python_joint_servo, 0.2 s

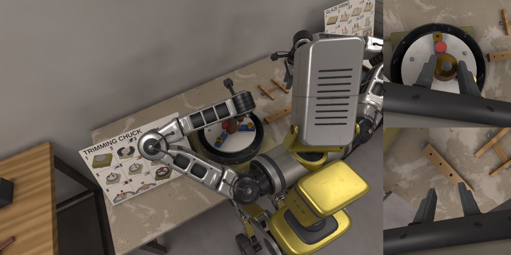R joints 136 55 -115 111 -62 94 -9, 378 -244 223, 0 0 -100, 87 -49 0, 38. L joints 121 42 -75 135 -83 90 78, 331 87 279, 56 -19 -81, -32 -95 0, 36. Torso joints 239. Base. Camera -109 385 895, 57 -16 -80, -42 -90 -12
right.servo_j([2.370, 0.963, -2.002, 1.939, -1.085, 1.649, -0.157])
right.gripper.move(0.038)
left.servo_j([2.120, 0.738, -1.302, 2.364, -1.445, 1.576, 1.366])
left.gripper.move(0.036)
torso.move(0.239)
base.move(0.000, 0.000, 0.000)

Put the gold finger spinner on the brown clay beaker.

left.servo_j([2.102, 0.743, -1.315, 2.384, -1.472, 1.565, 1.377])
left.gripper.move(0.026)
